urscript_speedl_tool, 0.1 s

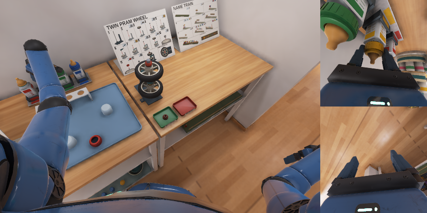R 678 737 182, 0 100 0, -99 0 12, 94. L -651 542 582, -56 82 14, -23 1 -97, 53. Base. Head 7 55. Camera 1447, 0 82 57, 100 0 0

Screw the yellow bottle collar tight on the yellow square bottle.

speedl(in_tool([0.000, 0.000, 0.000, 0.00, 0.00, 0.00]), a=5) # right
rq_move(0) # right
speedl(in_tool([0.001, 0.000, 0.000, 1.04, 0.02, 1.47]), a=5) # left
rq_move(129) # left
set_base([0.000, 0.000, 0.00])
set_head([0.00, 0.00])
